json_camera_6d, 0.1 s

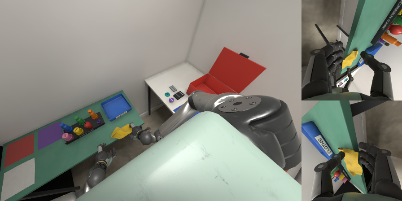R -144 222 816, -52 4 85, 27 95 12, 35, tips 0 -27 145, 23 25 147, 0 26 146, -23 26 146. L -282 313 706, -18 -14 97, -58 -78 -22, 45, tips 0 32 145, 23 -30 147, 0 -31 146, -23 -30 146. Base. Camera 806, 0 -58 -82
{"right": {"position": [-0.144, 0.222, 0.816], "rotation": [0.811, -0.295, 0.506, 0.270, 0.955, 0.124], "gripper": 0.035, "thumb": [0.000, -0.027, 0.145], "index": [0.023, 0.025, 0.147], "middle": [0.000, 0.026, 0.146], "ring": [-0.023, 0.026, 0.146]}, "left": {"position": [-0.282, 0.313, 0.706], "rotation": [-0.793, 0.606, -0.059, -0.582, -0.783, -0.220], "gripper": 0.045, "thumb": [0.000, 0.032, 0.145], "index": [0.023, -0.030, 0.147], "middle": [0.000, -0.031, 0.146], "ring": [-0.023, -0.030, 0.146]}, "base": [0.000, 0.000, 0.000]}

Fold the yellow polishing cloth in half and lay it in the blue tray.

{"right": {"position": [-0.143, 0.223, 0.814], "rotation": [0.811, -0.296, 0.505, 0.271, 0.955, 0.124], "gripper": 0.026, "thumb": [0.000, -0.022, 0.145], "index": [0.023, 0.020, 0.147], "middle": [0.000, 0.020, 0.146], "ring": [-0.023, 0.020, 0.146]}, "left": {"position": [-0.265, 0.311, 0.722], "rotation": [-0.795, 0.604, -0.050, -0.580, -0.783, -0.225], "gripper": 0.046, "thumb": [0.000, 0.033, 0.145], "index": [0.023, -0.031, 0.147], "middle": [0.000, -0.031, 0.146], "ring": [-0.023, -0.031, 0.147]}, "base": [0.000, 0.000, 0.000]}
